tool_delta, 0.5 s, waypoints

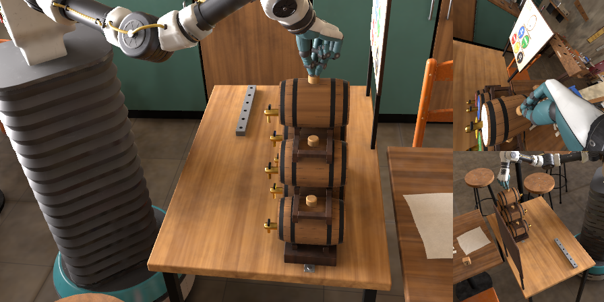R 138 506 931, 0 100 0, 78 0 63, 0, tips 15 41 124, 24 49 125, 7 48 125, -10 41 61, -22 40 55. Base. Camera 918, -6 60 79, 100 10 0

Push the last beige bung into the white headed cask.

R565510455501500477569t500464500i501540500m499541501r500499504l501498504 B500500500
